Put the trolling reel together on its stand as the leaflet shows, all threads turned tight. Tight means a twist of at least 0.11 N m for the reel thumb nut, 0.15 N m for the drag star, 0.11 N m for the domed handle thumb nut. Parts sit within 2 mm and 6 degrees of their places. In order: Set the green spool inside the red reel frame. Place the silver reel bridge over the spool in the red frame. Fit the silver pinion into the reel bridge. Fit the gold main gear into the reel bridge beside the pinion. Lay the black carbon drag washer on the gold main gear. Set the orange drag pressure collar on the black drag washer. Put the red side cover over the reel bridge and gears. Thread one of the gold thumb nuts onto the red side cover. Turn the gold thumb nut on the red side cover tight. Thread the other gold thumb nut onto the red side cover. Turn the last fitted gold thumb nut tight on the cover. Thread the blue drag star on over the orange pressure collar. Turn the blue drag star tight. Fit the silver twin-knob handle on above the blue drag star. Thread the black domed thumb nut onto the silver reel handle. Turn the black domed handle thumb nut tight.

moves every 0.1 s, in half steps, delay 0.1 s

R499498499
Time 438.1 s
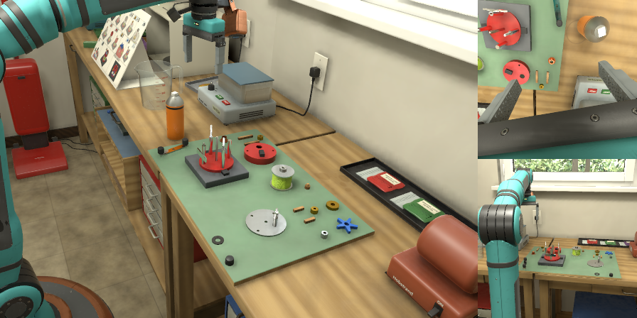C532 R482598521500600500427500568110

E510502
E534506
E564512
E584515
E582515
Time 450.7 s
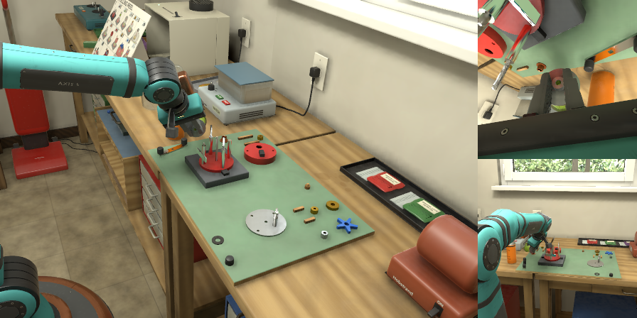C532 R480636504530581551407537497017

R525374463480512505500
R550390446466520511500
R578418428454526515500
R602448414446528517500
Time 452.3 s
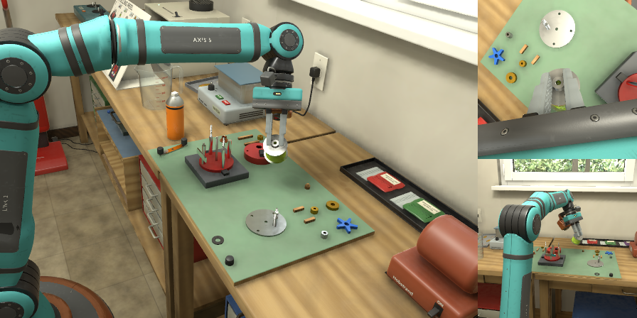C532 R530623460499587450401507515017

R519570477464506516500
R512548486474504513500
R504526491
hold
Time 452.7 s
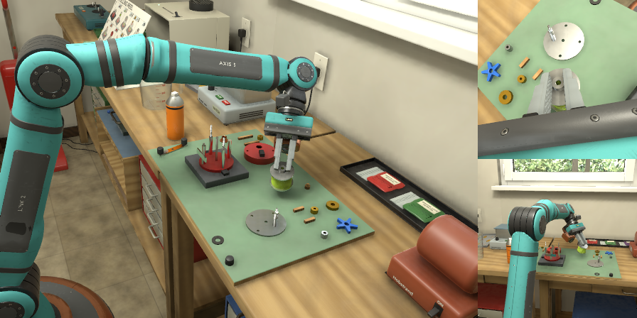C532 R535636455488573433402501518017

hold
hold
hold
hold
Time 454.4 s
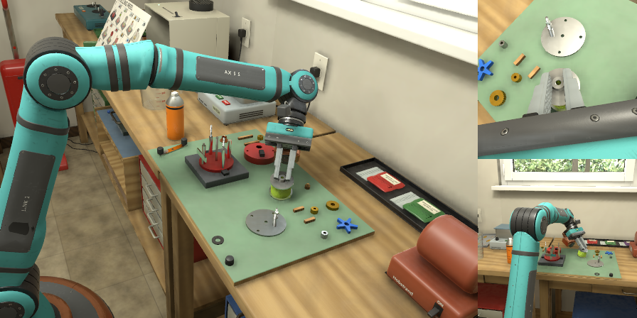C532 R535641456486571431402500519017

R501506514
R500504510
hold
R496500503500500498517
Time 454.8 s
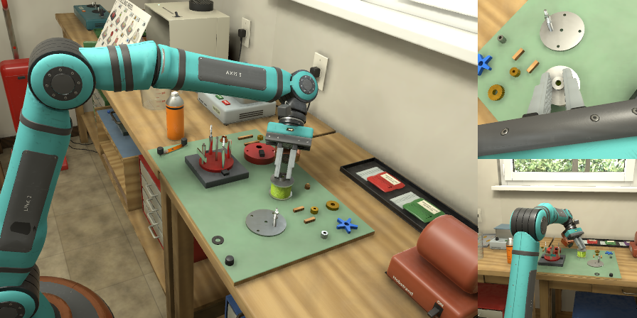C532 R536643458486571431402499519017

hold
hold
R498496498500500500500
hold
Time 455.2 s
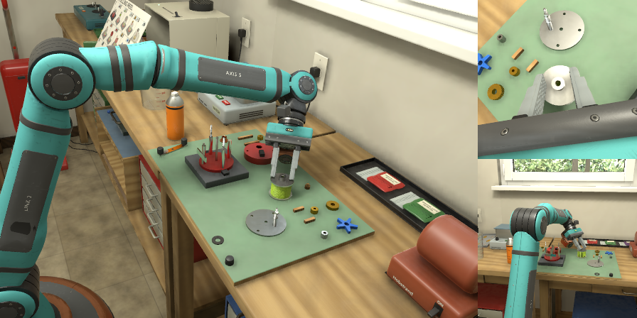C532 R536643459487571431402500519034

hold
hold
R496492501506500499500
R496488503514500497500
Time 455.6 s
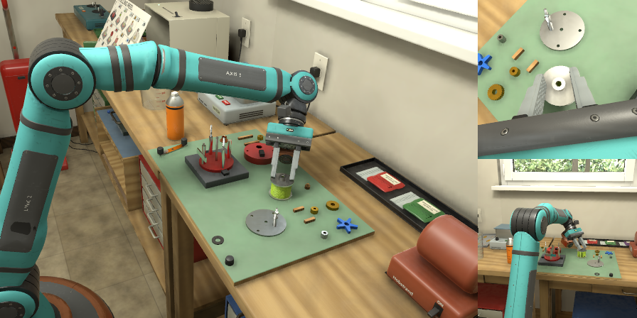C532 R536643458486571431402500519034

R497484505531500494500
R499484504551500488500
R499484506568500485500
R499486506582500482500
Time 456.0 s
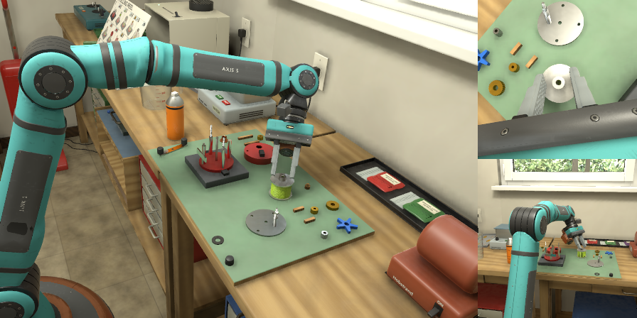C532 R536641459489582444402500519034

R498488509584500484500
R500490510581500485500
R500492508567500487500
R499492506549500489500
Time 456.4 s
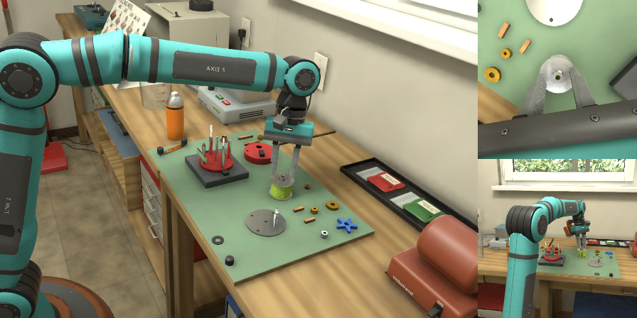C532 R536640460496598483402499519034

R498494502529500492500
R498496502
hold
R498498500
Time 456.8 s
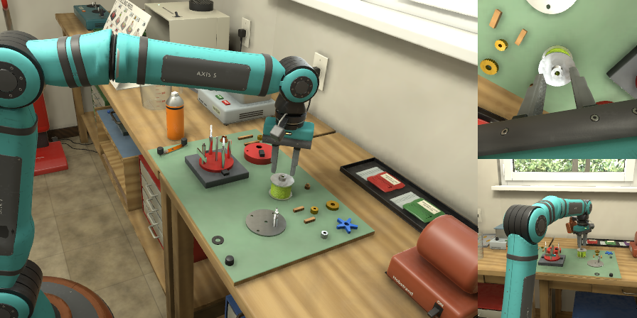C532 R536639461500600499402500519034

hold
hold
R496508501
R498518502
R498526502
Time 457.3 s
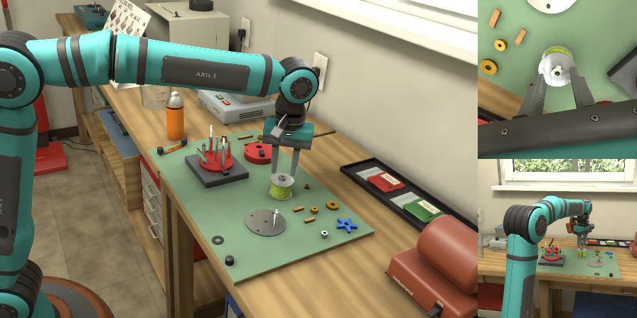C532 R536640461500600500402500519034

R498526502
R498518500
R496508499500500500466
hold
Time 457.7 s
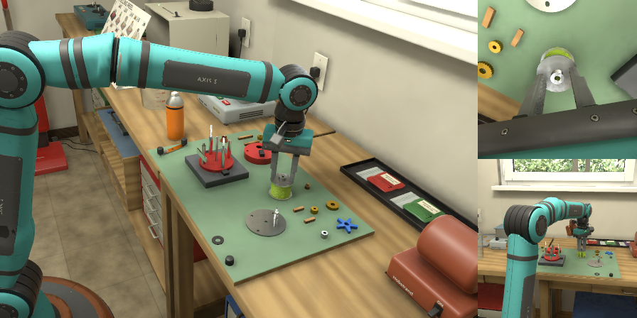C532 R536644461500600500402500519034

hold
R498498500
R498496500
R498484500
R496464501
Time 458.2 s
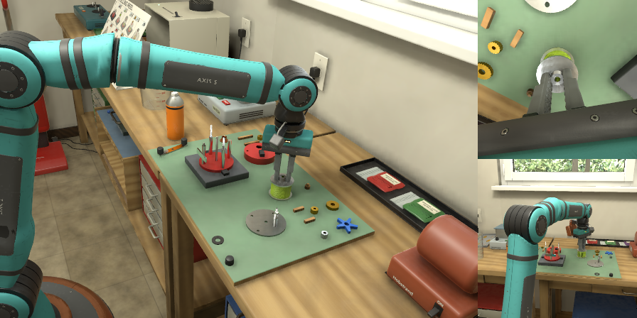C532 R536644461500600500402500519017

R493426503
R483394507
R461370522
R437362534
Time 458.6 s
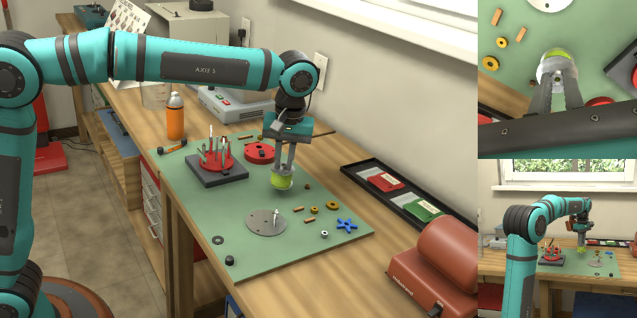C532 R535634462500600500402500519017

R406376550
R382396563
R365424574
R356444580
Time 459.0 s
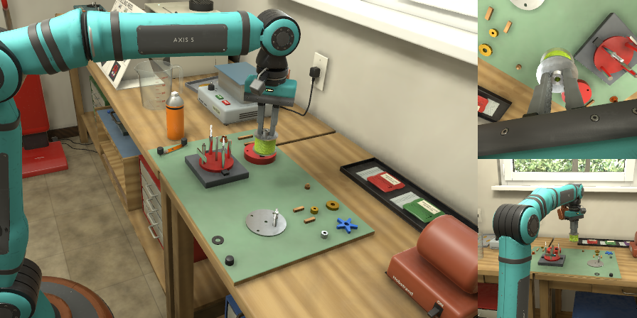C532 R522616469501600499402501519017

R358466578
R369484571
R398504554
R433518535
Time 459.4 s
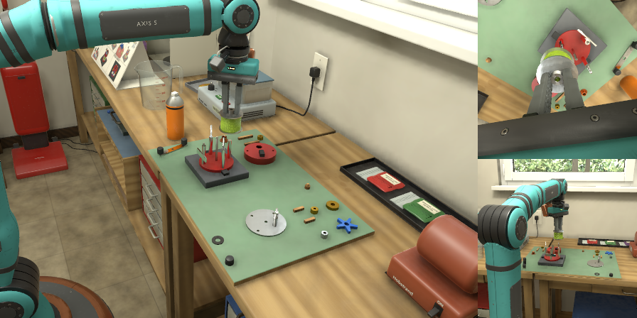C532 R501611481501600499402501518017

R465518519
hold
hold
hold
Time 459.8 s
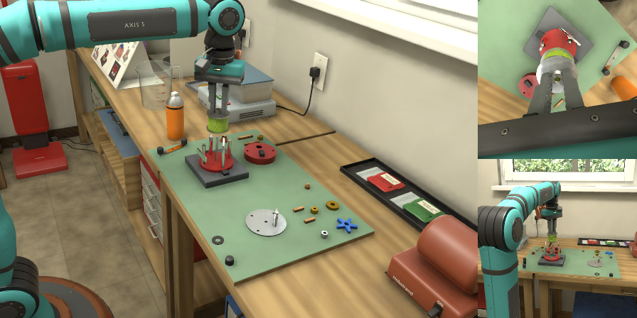C532 R495613485500600500402500519017

R496498499
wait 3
R498504498
R498510498
R498518498
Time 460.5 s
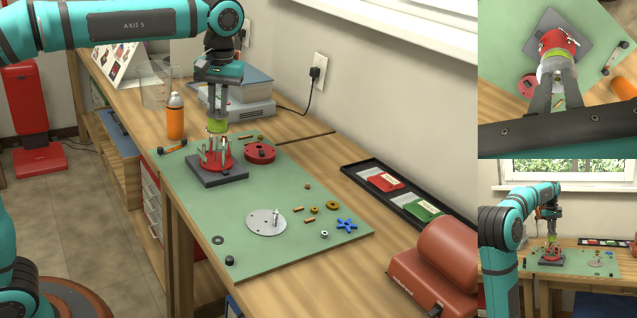C532 R495614485500600500402500519017

R498522500
R498526500
R498530500
R498534498
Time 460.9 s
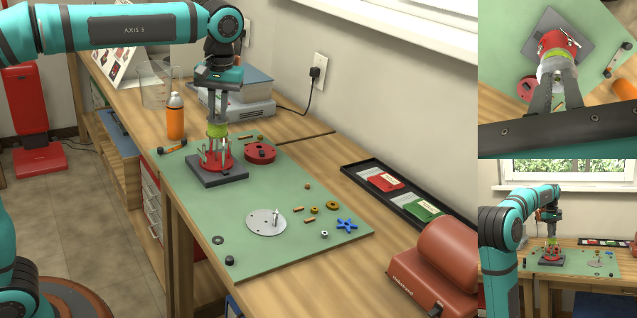C532 R495618485500600500402500519017

R498540498
R498552498
R498564500
R496570501
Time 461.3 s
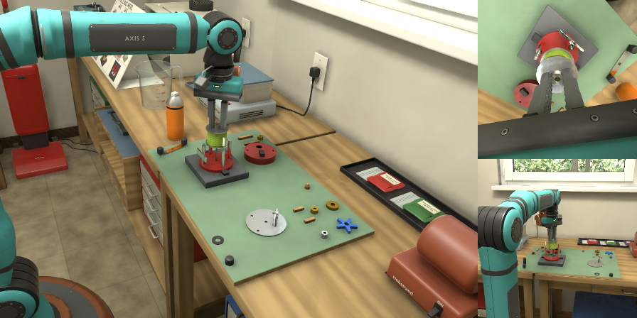C532 R495626484500600500402500519017

R496568501
R496554499
R498538498
hold
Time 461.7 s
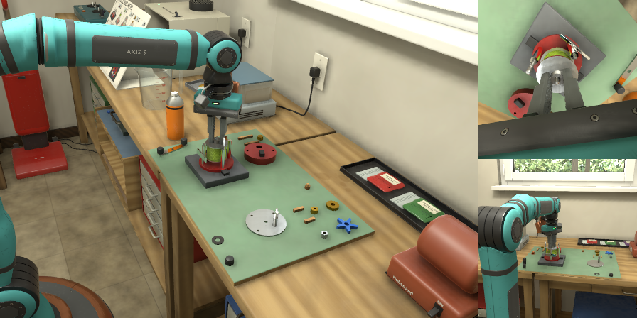C532 R495635485500600500402500519017

hold
hold
hold
R496498501500500500510
R496496501500500500509
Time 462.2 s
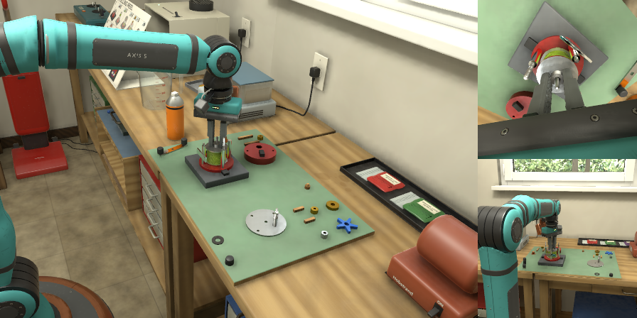C532 R495637484500600500402500519017

R496484501
R500468498
R506438487500494500500
R517418470500486500500
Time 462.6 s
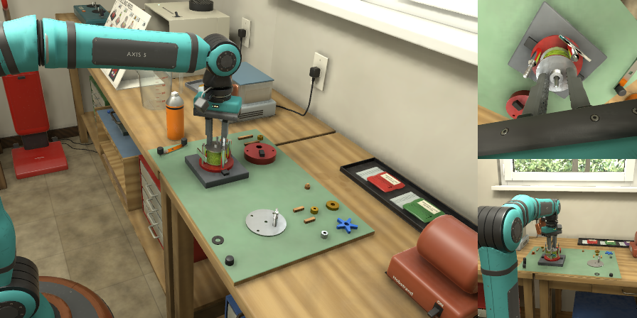C532 R494635485500600500402500519026

R537420438500476500500
R556442410500466500500
R574478384500458500500
R583508369500454500500
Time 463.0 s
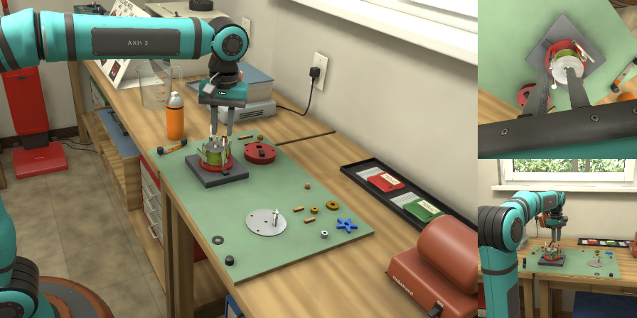C532 R499624478500600500400500508026

R586530360500452500500
R589540357500450500500
R589546358498450500500
R586546360498450500500
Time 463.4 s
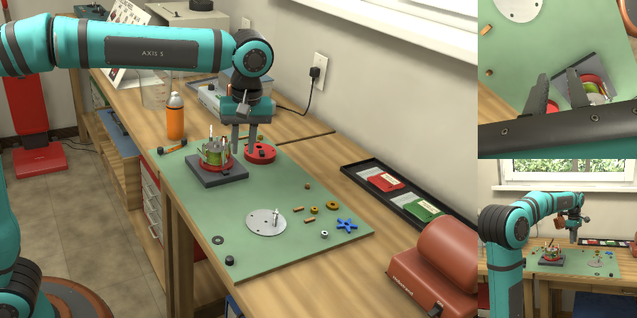C532 R514628455500600501402500480026

R580548371498454500500
R572548384498458499500
R553544411498470499500
R536536439498480499500
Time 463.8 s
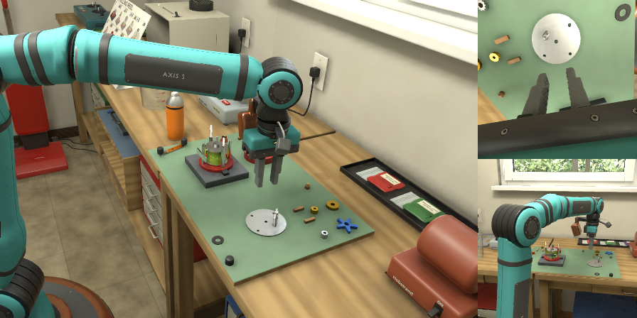C532 R526634437499600501409500459026

R518522469
R508512486
hold
hold
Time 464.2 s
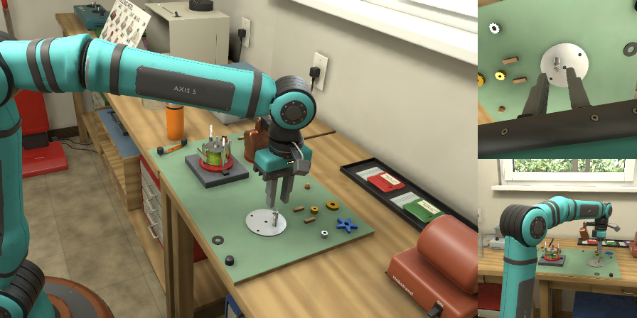C532 R530639429499600500413499451026

hold
hold
R497510501
R498528499
R497550498
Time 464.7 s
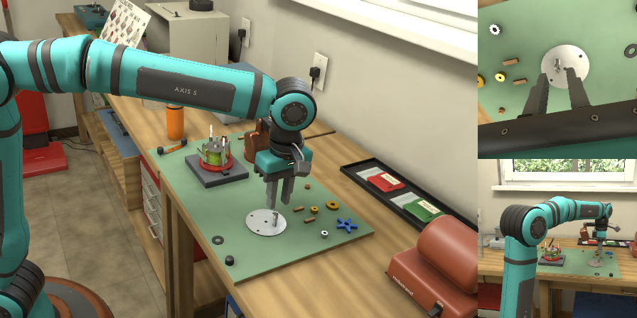C532 R531640429499600500413499451026

R497566498
R496562500
R497548501
R497528501
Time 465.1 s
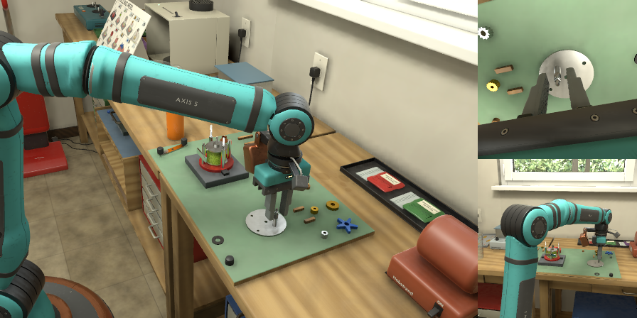C532 R531649429499600500413499451026

R497512501501500498474
hold
hold
hold
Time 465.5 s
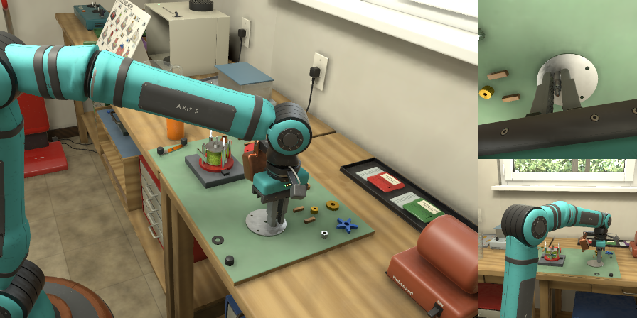C532 R531653429500600500413500451009

R497494501
R497482501
R495464504500496500500
R486434522500486500500
R474410543500470500500
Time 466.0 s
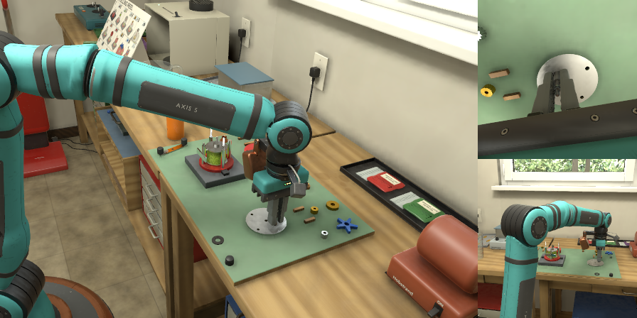C532 R531651429500600500413500451009

R456396576500454500500
R442394603500440500500
R429404624500432500500
R424410637500428500500
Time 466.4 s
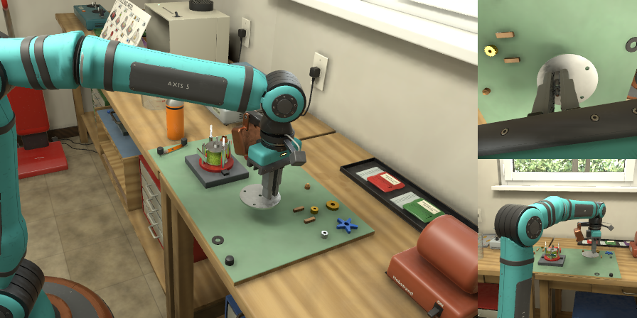C532 R526637439500600500424500435009

R421418643500428500500
R419422646501428502500
R418428646501428502500
R419436643501428502500
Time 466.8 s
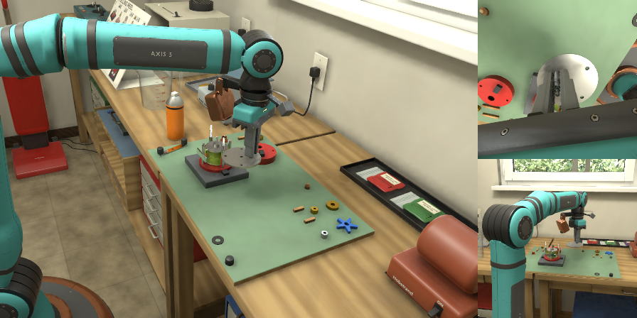C532 R514624460500600499454499411009

R424460632501434502500
R436488615500442500500
R453516583502460500500
R472530550
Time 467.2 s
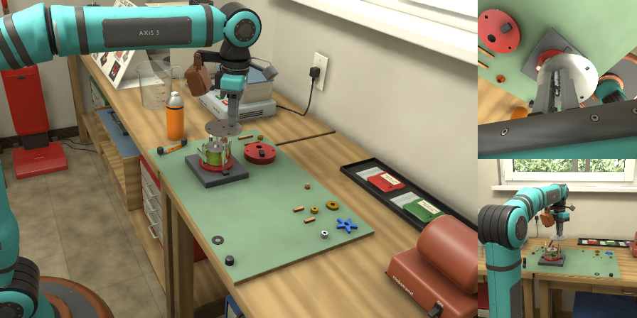C532 R503617481500600499488499401009

R485528523
hold
R496506502
hold
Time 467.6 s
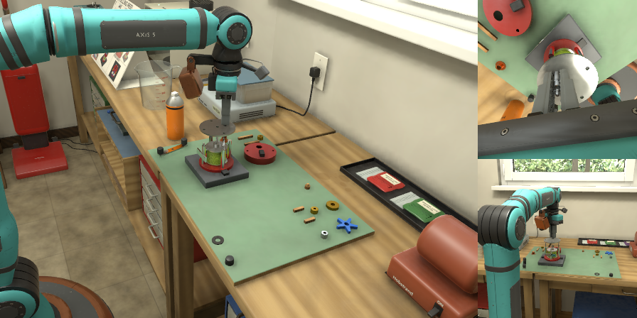C532 R500621487500600500498500400009

hold
hold
R498502500
R498510500
R498516500
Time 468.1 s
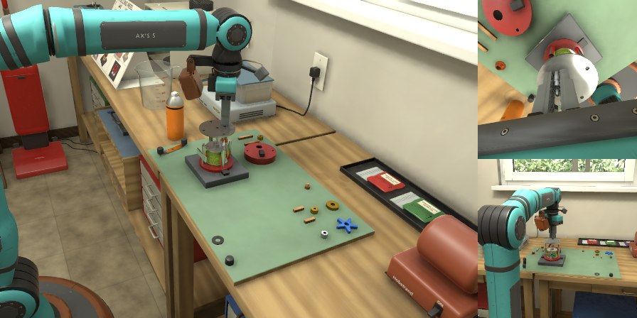C532 R499622487500600500498500400009

R498522500
R498526500
R498528500
R498528500
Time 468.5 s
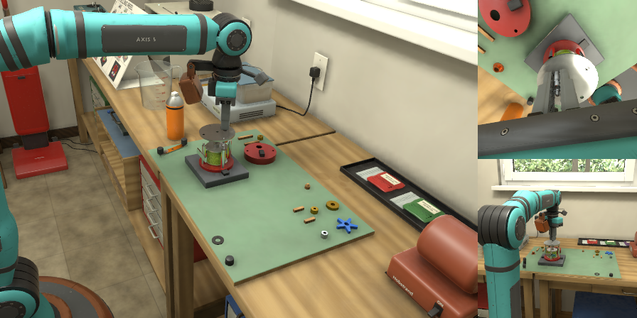C532 R500625487500600500498500400009

R498526498
R498522498
R498520498
hold
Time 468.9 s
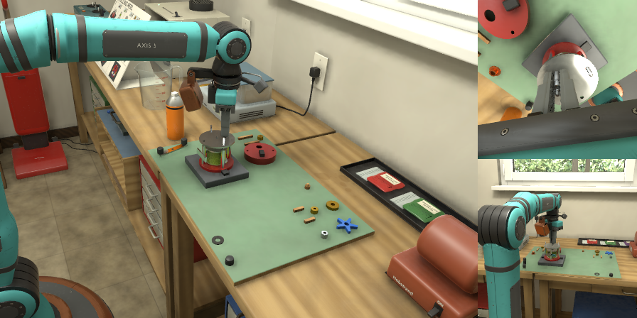C532 R500630487500600500498500400009

R496506500
hold
hold
R498500500500500500510
R498496500500500500509
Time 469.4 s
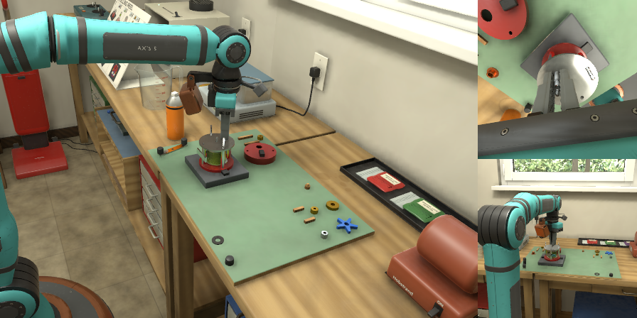C532 R500632487500600500498500400009

R498484500
R498462500
R500428498
R504404492500502500500
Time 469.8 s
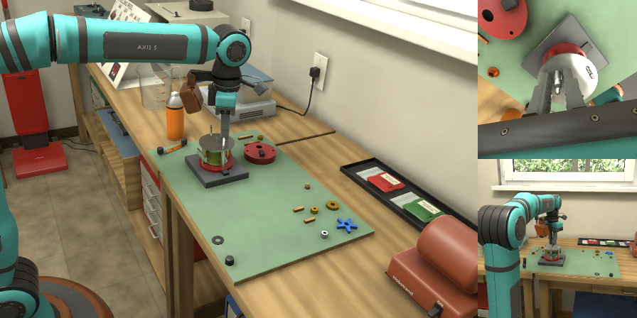C532 R500630487500600500498500400018

R522410474500504500500
R541436451500508500511
R566482422500510500500
R587520399500512500500
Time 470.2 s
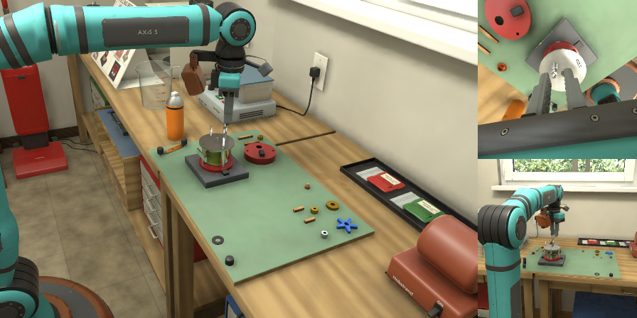C532 R502617484500600500497500400029

R600548383500514500500
R608560377498516500500
R610564372498516498500
R611566372498516498500
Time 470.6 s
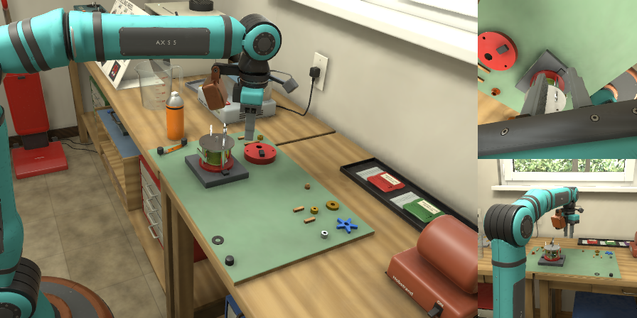C532 R519623466499600500488500401029

R611564371500516498500
R611564373500516498500
R610566372500516498500
R610566373498514498500
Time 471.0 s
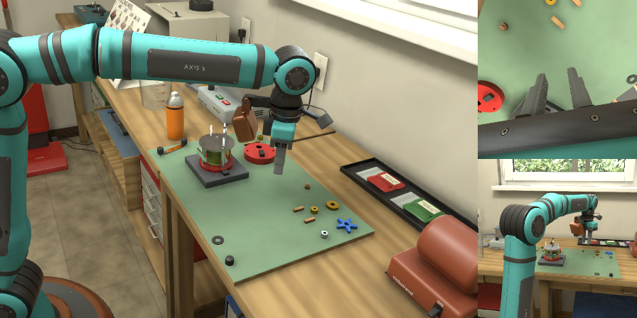C532 R534632449500600501481500402029

R605564377498514498500
R595562389498514499500
R574556415
R547546444500508500500
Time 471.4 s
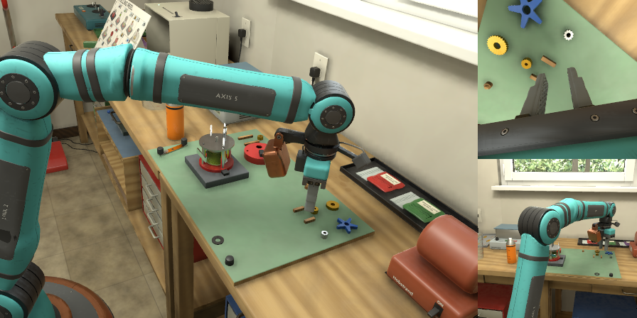C532 R551643430500600500474500404029

R525530470
hold
hold
hold
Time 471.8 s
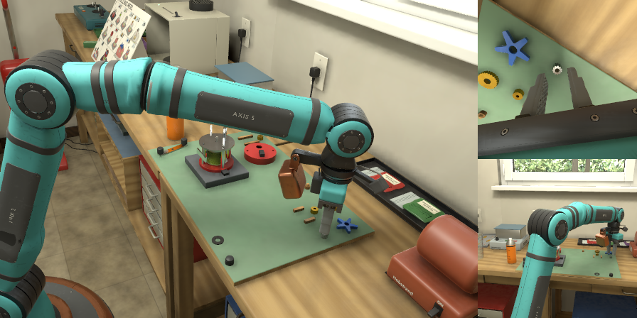C532 R557649423500600500470500404029

hold
R498510501
R498522501
R498532501
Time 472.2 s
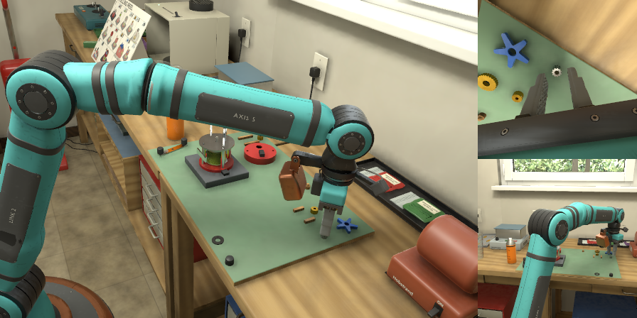C532 R557650423500600500470500404029

R498530501
R498520501
R496510501499500498471
hold
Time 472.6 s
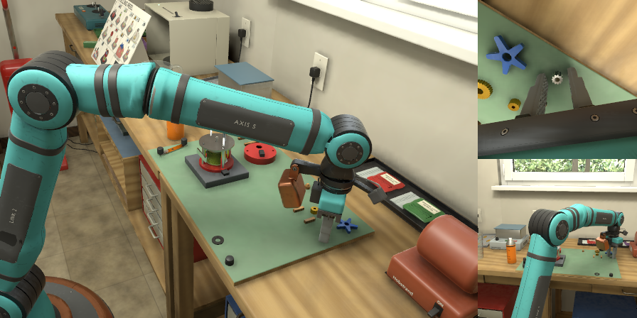C532 R557655423500600500470500404029

hold
hold
R498496501
R496484501
R490470507
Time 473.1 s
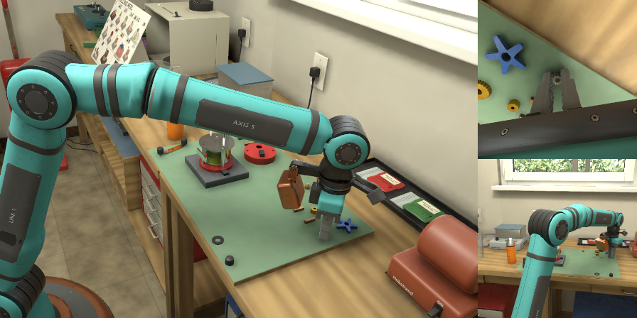C532 R557655423500600500470500404012

R469452528500498500500
R445440551500496500500
R419432577500494500500
R402428592500492500500
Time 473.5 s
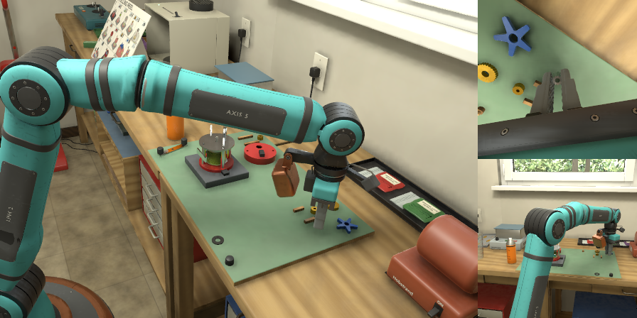C532 R553649428500600500471500404012

R393428602500492500500
R388428604501492502500
R388428607501492502500
R387428608501492502500
